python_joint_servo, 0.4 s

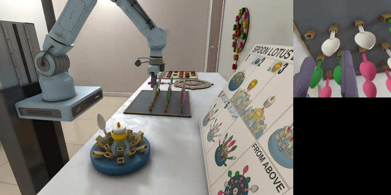R joints 1 35 13 107 -23 50 5, 532 76 121, -7 0 -100, 1 100 0, 40. Torso joints 518. Camera 663 -674 315, -21 92 -33, 98 21 -4
arm.servo_j([0.010, 0.613, 0.229, 1.871, -0.404, 0.875, 0.092])
arm.gripper.move(0.040)
torso.move(0.518)

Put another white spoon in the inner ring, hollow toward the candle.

arm.servo_j([0.000, 0.695, 0.210, 1.908, -0.385, 0.736, 0.143])
